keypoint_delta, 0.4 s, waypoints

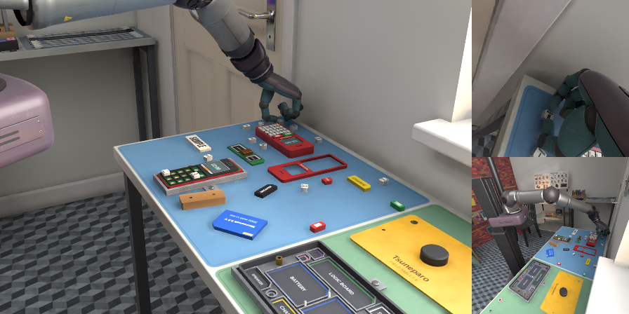R 105 448 1176, 0 100 0, 96 0 27, 7, tips 17 31 107, 18 62 108, 7 43 74, -10 40 66, -22 39 60. Base. Camera 450, 0 41 91, 100 0 0

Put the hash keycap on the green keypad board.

R500500500507500503494500499t500505500i500494500m500500500r500500499l501500500 B500500500
